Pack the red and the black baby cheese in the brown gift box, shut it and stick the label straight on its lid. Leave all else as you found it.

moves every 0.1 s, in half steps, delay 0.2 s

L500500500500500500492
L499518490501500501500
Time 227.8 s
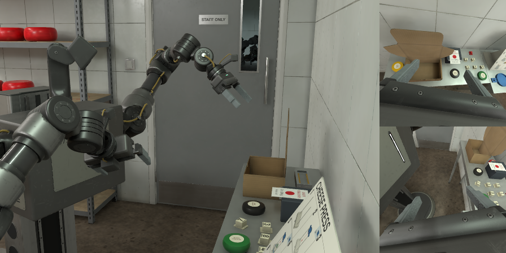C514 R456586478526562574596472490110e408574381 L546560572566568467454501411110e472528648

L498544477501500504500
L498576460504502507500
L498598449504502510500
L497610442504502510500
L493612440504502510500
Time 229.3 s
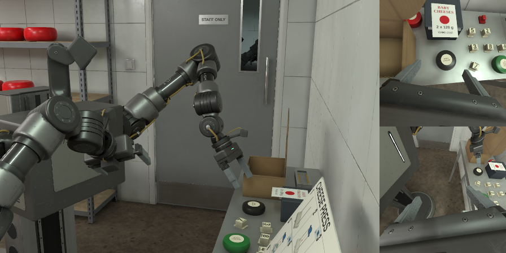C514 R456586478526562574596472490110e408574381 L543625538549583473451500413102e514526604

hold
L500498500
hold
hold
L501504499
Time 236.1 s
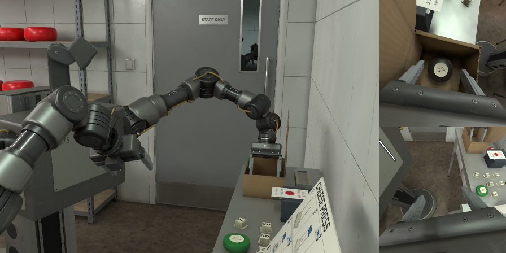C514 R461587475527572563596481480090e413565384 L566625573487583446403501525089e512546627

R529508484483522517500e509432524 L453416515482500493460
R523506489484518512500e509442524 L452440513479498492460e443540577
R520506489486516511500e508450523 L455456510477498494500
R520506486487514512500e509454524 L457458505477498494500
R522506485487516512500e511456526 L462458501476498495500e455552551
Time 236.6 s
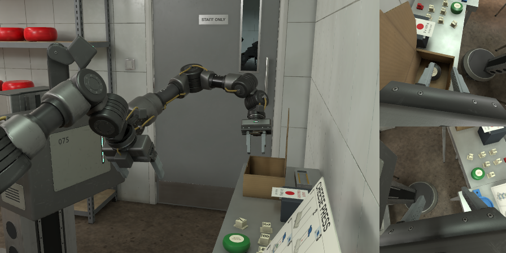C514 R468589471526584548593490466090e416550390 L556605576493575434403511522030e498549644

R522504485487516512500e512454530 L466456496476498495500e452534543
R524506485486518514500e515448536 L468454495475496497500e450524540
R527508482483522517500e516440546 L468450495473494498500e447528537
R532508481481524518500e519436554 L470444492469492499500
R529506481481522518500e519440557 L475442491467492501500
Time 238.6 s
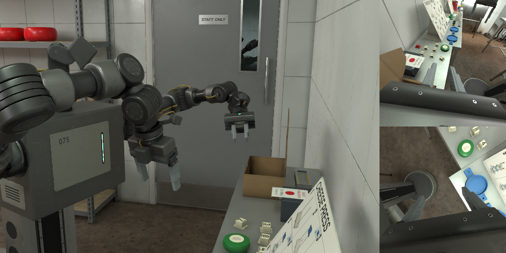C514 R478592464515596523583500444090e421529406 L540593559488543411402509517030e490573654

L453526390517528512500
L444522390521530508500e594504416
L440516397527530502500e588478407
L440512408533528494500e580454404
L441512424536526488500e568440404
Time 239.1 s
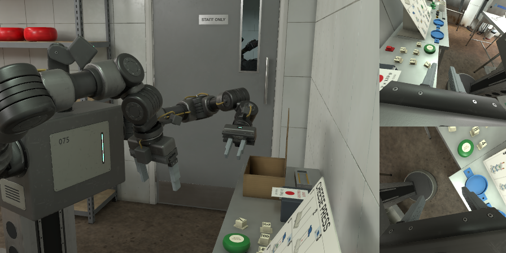C514 R479592464515596523583500444090e421529406 L529599533465553423408497540030e512576636

L448510439539524482500e557428401
L456508457542520477500e543414403
L468504472540514473500e529414411
L479500487539510471500e514410420
L489496497535508472500e503414431
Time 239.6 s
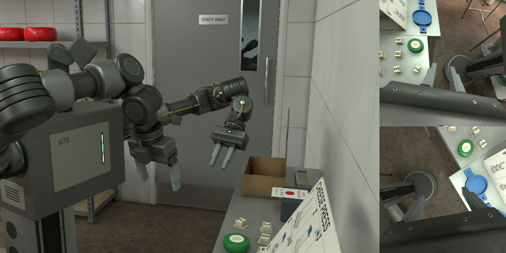C514 R478592464515596523583500444090e421529406 L517602519463580452416495555030e525558613

L497494503532506472500e494416439
L503492506526502475500
L505492509522500479500e488444462
L504492510516500485500e486456474
L503496506510500490500
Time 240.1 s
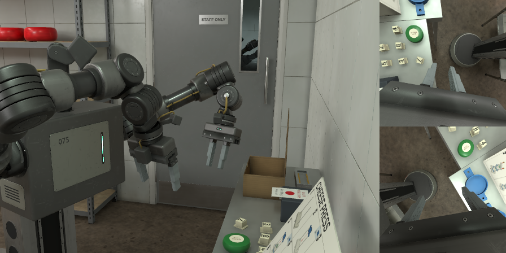C514 R478592464515596523583500444090e421529406 L516600520481595475418499557030e524540599

hold
L500500500
hold
hold
hold
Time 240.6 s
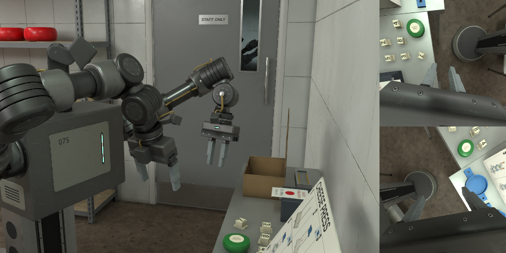C514 R478592464515596523583500444090e421529406 L517600520485597479418500557030e523536597

B500500502
B500500507
B500500515
B500500523
L500500503 B500500531
B500500539
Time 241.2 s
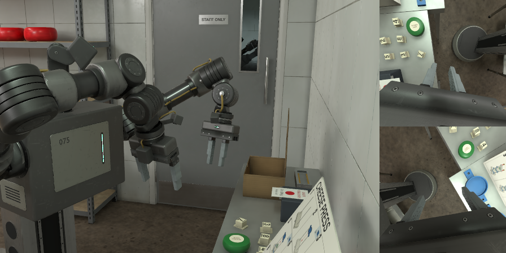C514 R480592466515596523584500446090e426529407 L517600524486597479416500554030e520536602

R501500501 L500500503 B500500546
B500500552
R500500503 B500500559
R500498503 B500500565
B500500571
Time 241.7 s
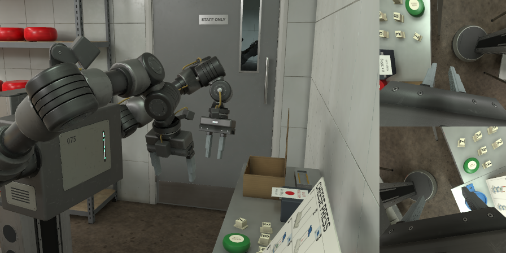C514 R489592482511596525592500460090e446529416 L516600544489597477408500540030e506536623

L500498503 B500500575
R499500501 B500500578
L499500501 B500500581
B500500584
B500500586
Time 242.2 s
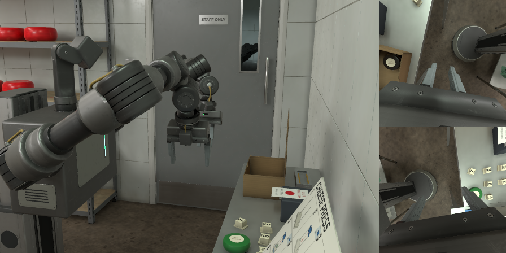C514 R498592510504596527599500486090e475529435 L508600577496597475401500515030e476536652

B500500587
B500500588
B500500587
B500500585
B500500584
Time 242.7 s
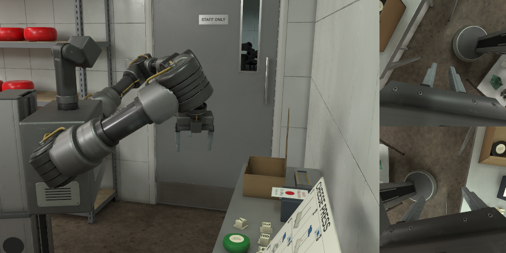C514 R499592544495596527599500517090e500529467 L487600611504597474401500483030e434537672

B500500581
B500500578
B500500573
B500500569
B500500563
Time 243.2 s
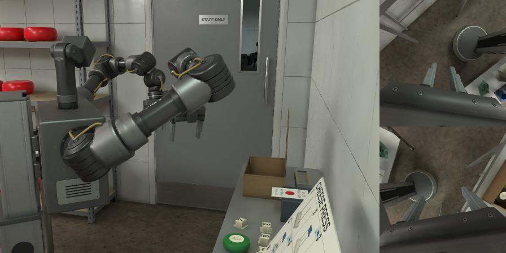C514 R490592576487596525589500545090e514529501 L459600636511597477410500455030e391537679

B500500557
L501498499 B500500551
B500500544
R501500499 B500500537
L501500499 B500500528
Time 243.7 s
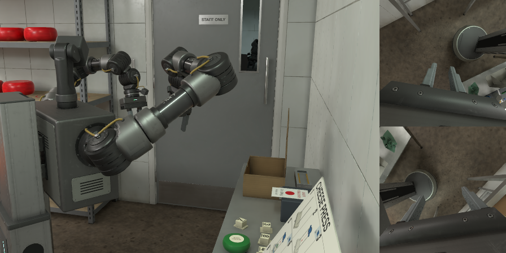C514 R478592596483596521578500563090e517529526 L435600648516597480422500438030e362536676

B500500521
B500500512
R503500497 L503500497 B501500505
B507500501
B517500500
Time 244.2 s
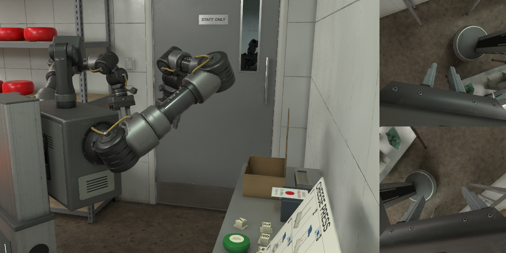C514 R473592603481596520573500569090e517529535 L426600652518597481427500431030e352536674

L503502503500500500500 B529500500
B540500500
B550500500
B557500500
B563500501
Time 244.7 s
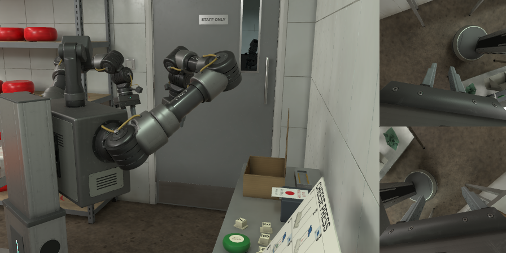C514 R482592611481596520573500569090e529529545 L435600661518597481427500431030e364537685

B567500501
B569500501
L501500501 B569500501
B567500501
B562500500
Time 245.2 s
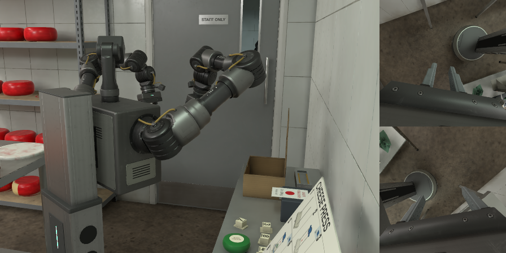C514 R507592635481596520572500569090e554529570 L460600684518597481427500431030e389537709

B556500500
B548500501
B539500501
B528500500
B515500500
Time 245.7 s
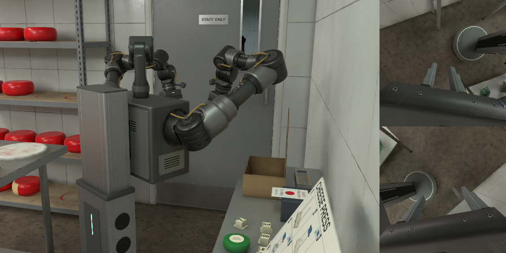C514 R529592655481596520572500569090e574529589 L481600704517597481428500431030e408536727

B505500498
B500500492
B499500482
B499500471
R506502500 L506500500 B500500462
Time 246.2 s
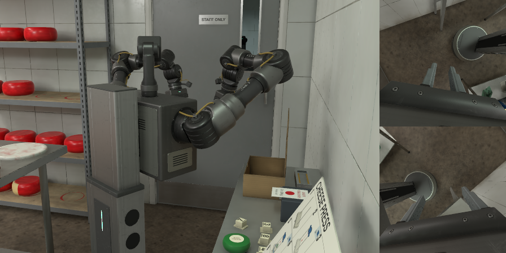C514 R533592658481596520573500568090e577529588 L486600707518597481427500432030e414536731

R503500497500502500500 L504500499 B500500453
B500500445
R500498497 L500498497 B500500437
B500500430
L503500497 B500500425
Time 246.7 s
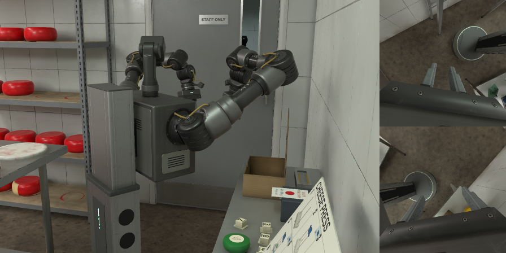C514 R544592643485596523584500555090e576529566 L506600700514597478417500445030e441536735

B500500420
R500500497 B500500418
B500500416
B500500414
B500500416
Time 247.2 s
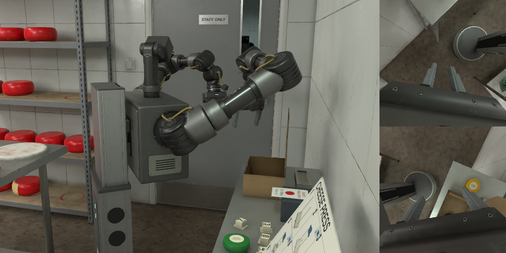C514 R556592615492596526596500530090e565529531 L535600680508597475405500470030e484536731

B500500417
B500500421
B500500425
B500500430
B500500437
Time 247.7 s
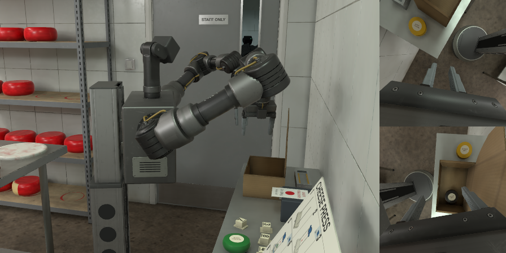C514 R560592582500596528600500500090e544529500 L559600650500597474400500499030e524536715

B500500445
B500500454
L500500503 B500500462
R498500504 B500500472
L500500503 B500500482
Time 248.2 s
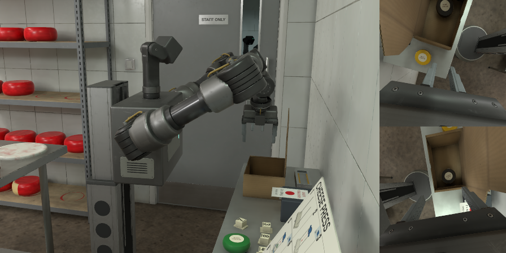C514 R557592560506596527598500480090e526529483 L570600626495597475402500520030e547536698

B500500492
R500498503 L498500504
hold
hold
hold
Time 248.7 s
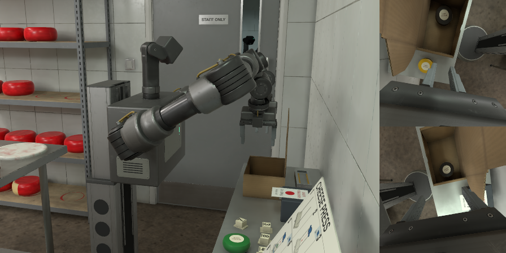C514 R555592555507596527597500475090e522529481 L572600621494597475403500524030e551537696

hold
R501504469e481490477 L491492503
R501508438e466490453 L481484507e483484508
R510516404 L469474508e470472515
R521522392 L459468506e463466516
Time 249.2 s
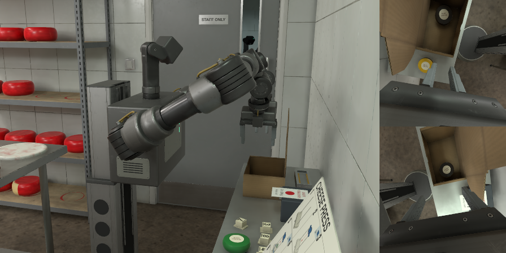C514 R556593552507596526597500475090e519528477 L571599622494597475403500524030e549535697

R542534391500502500500 L459466509e460466516
R560542404 L463470511e466474516
R578550422 L471474511
R590552438 L477482508
R599554450 L487490504
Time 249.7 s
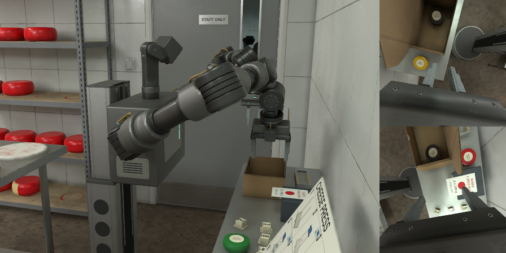C514 R565600528507596527597500475090e516534465 L562592624494597475403500524030e541529700

R600554460
R594550491
R580540526
R560526562
R539514584
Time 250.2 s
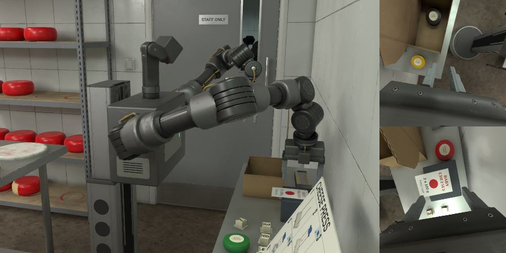C514 R587612519506596527597501475090e527542476 L560590625494597475403500524030e540528701

R528510595
R525514592
R522530578
R519542563
R513552546
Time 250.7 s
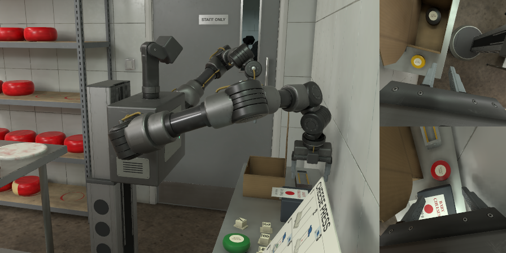C514 R596617538507596526597500475090e536546493 L559590625494597475403500524030e540528701

R509548533
R504532518
hold
R499502501
hold
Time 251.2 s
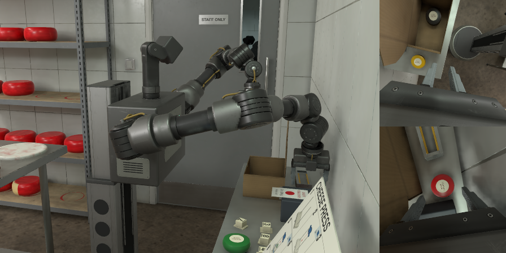C514 R599627547507596526597500475090e539552499 L560590625494597475403500524030e540528701

hold
R503518506
R503540511
R504560516
R505562517
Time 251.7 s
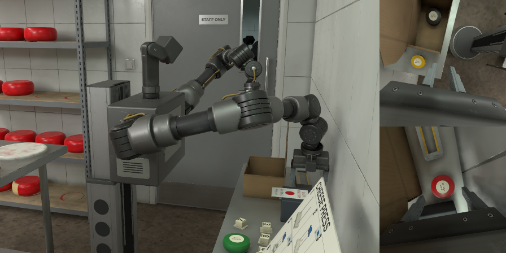C514 R599629548507596527597500475090e540554499 L559590625494597475403500524030e540528701

R504554516
R503538511
R501520504
hold
hold
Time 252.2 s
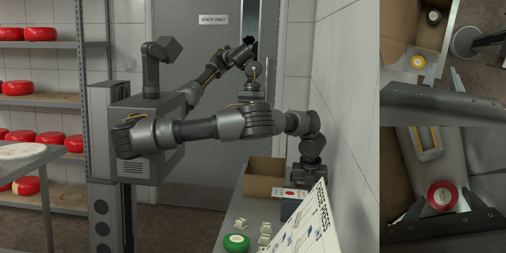C514 R600642552507596526597500475090e542561502 L560590625494597475403500524030e540528701

R500498500500500500476
hold
hold
hold
hold
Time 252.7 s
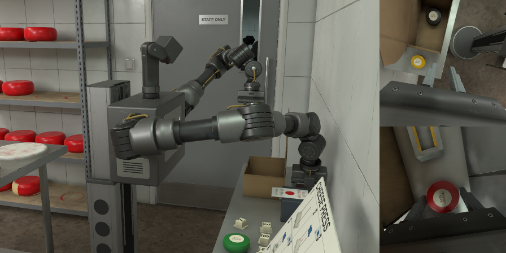C514 R600642552507596526597500475076e542561502 L560590625494597475403500524030e540528701

hold
hold
hold
R499500499
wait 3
R497472491
R495442486
R495414480
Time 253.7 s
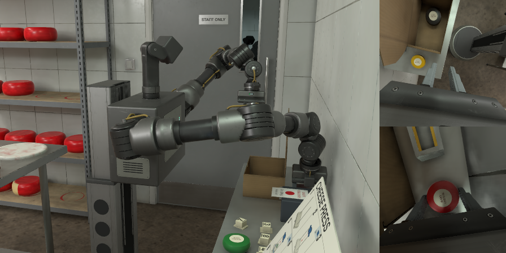C514 R600641551507596526597500475075e542561501 L560590625494597475403500524030e540528701

R491410476
R491410467
R488416456
R482430429
R474448403 L497498494
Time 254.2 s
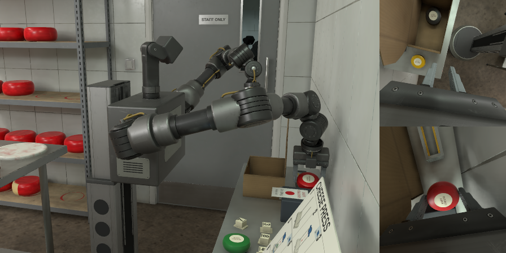C514 R598620546507596527597500475075e538547496 L560590626494597475403500524030e540528701

R470466390 L499498493
R464476393
R444486421 L500500503
R423490457
R404496504
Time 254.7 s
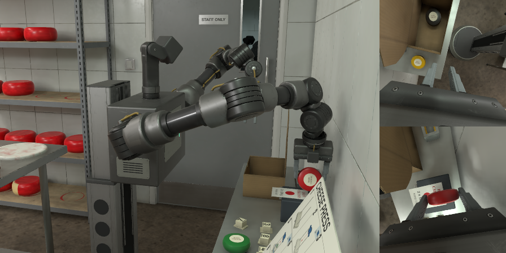C514 R590611522507596527597500474074e527541477 L560590624493597475403500524030e540528701

R400500540
R398504562
R402504569e486496486
R406504576e496492501
R413504583
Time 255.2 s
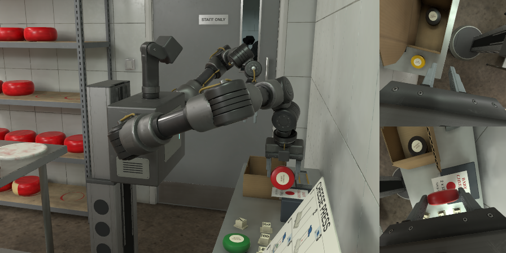C514 R566612530508596526597499475074e520541466 L560590625494597475403500524030e540528701

R430506595
R450508606
R478506616
R502506617
R524506615
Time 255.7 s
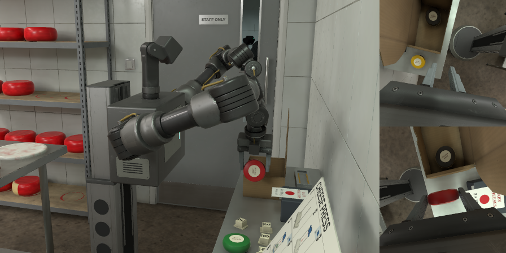C514 R552613553507596526597500475074e526539477 L559590625494597475403500524030e540528701

R540506611e539498610
R553504607
R559504604
R557504603
R556504599
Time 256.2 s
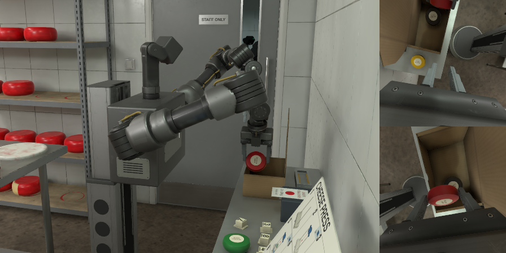C514 R561615580506596526597501475074e536539504 L560590625494597475403500524030e540528701

R548502584
R538502563
R522500534
hold
R503498500
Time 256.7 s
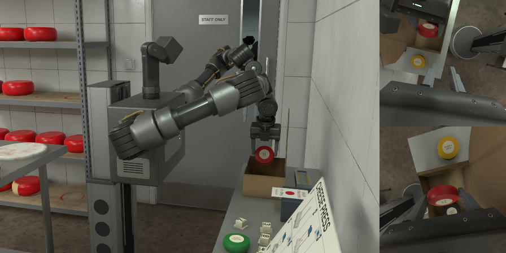C514 R571616598506596526597500475074e538541523 L560590625494597475403500524030e540528701

hold
hold
R504526499500502500500
R507554496
R507578496
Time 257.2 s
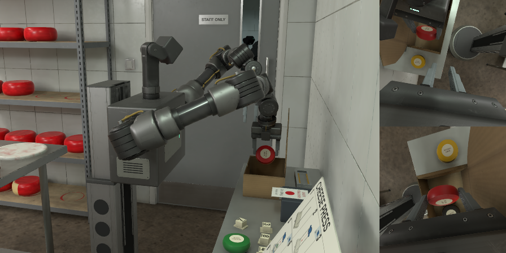C514 R572617599507596526597500474074e538542526 L559590625494597475403500524030e540528701

R506584497
R504584499
R503574500
R501554499
R499542493499500501514
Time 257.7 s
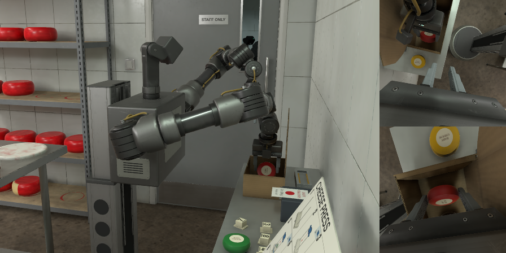C514 R574635599507596527597500474074e542554526 L560590625494597475403500524030e540528701

R500518497
hold
hold
hold
hold
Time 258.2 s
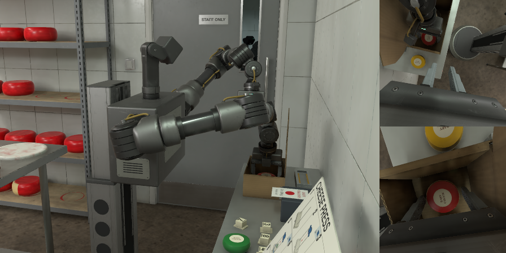C514 R574641598507596527597500474088e543558526 L560590625494597475403500524030e540528701

hold
R500498500 L500498500
R500492500e500488500 L500492500e500490500
R500482500e500478500 L500482500e500480500
R500470500e500468500 L499470499e501468499
R499462499e500462500 L499462499e501462499
